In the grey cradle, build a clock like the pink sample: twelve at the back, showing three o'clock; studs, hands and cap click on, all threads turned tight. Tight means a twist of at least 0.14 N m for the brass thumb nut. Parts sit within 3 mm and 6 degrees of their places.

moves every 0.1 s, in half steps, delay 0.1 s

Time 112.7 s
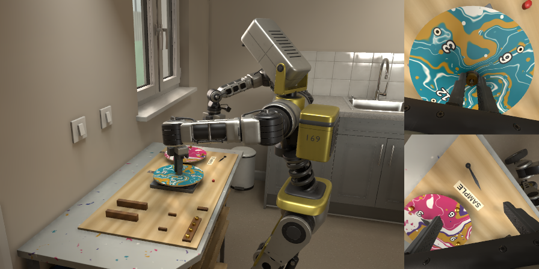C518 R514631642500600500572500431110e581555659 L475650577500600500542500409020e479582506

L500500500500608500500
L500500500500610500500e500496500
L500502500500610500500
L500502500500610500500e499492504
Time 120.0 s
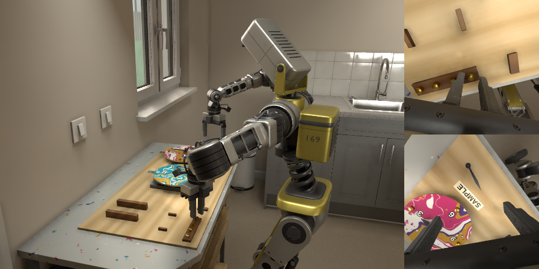C518 R514631642500600500572500431110e581555659 L497656500500600500569500572026e506576433

L500516500
L500508500
hold
hold
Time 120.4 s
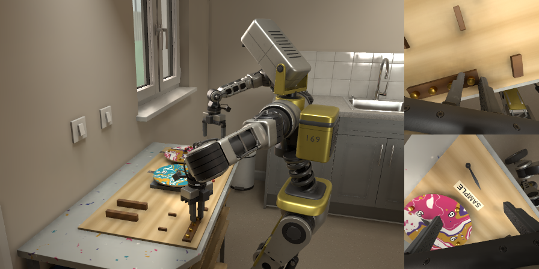C518 R514631642500600500572500431110e581555659 L497659500500600500569500572026e505577433

L500500500500502500474
hold
hold
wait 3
L500492500
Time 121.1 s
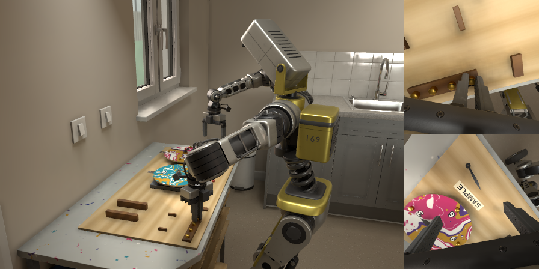C518 R514631642500600500572500431110e581555659 L497659500500600500570500572012e505577433

L500484500
L500472500
L499462504
L496454526
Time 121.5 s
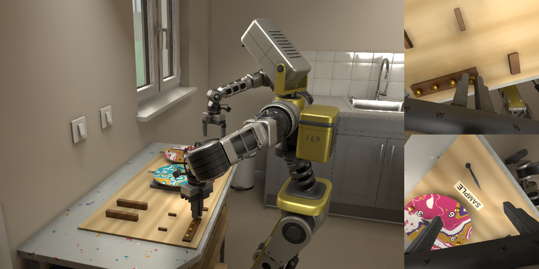C518 R514631642500600500572500430110e581555659 L497655500500600500570500572012e506576432

L490452551e451486540
L486468577
L484488593
L485498601
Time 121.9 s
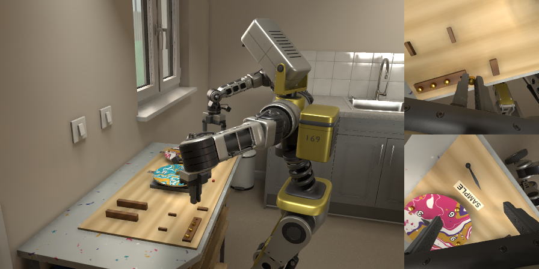C518 R514631642500600500572500430110e581555659 L495646511500600500570500572012e497574441

L483500601
L483500601
L483498601
L483498601
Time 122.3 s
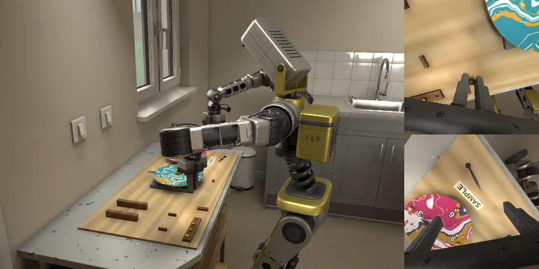C518 R514631642500600500572500431110e581555659 L492646533500600500570500572012e483574464

L483498601e478500599
L485498601e485496596
L483498601
L482498599
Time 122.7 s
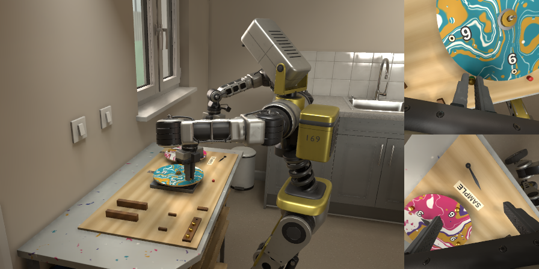C518 R514631642500600500572500431110e581555659 L488646555500600500570500572012e477575486

L482500599
L484500599
L484498599
L484498597
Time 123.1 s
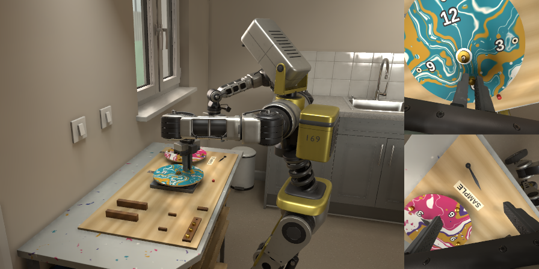C518 R514631642500600500572500431110e581555659 L485645578500600500570500572012e479577507

L483500589
L487500567
L491500545
L492500523
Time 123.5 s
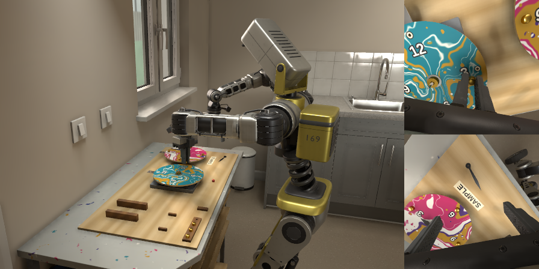C518 R514631642500600500572500431110e581555659 L482645597500600500570500572012e486579526

hold
hold
L499500498
L499502498
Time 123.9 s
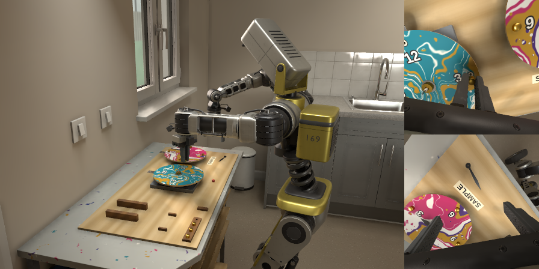C518 R514631642500600500572500431110e581555659 L481645600500600500570500572012e487579529

L499514498e500502500
L499526498e501506498
L499522498
L499514498
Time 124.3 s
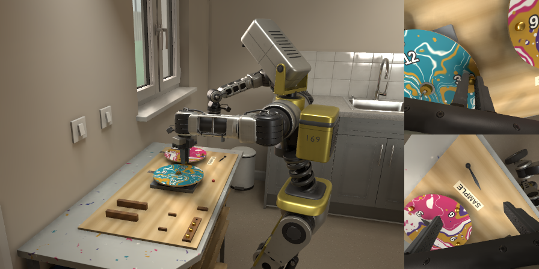C518 R514631642500600500572500430110e581555659 L481648599500600500570500572012e487580529

L500510500
L500508500
hold
L500504500
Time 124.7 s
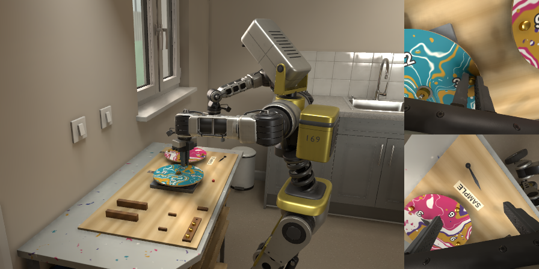C518 R514631642500600500572500430110e581555659 L481650599500600500570500572012e488581529

hold
hold
L500504500500500500512
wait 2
L500500500
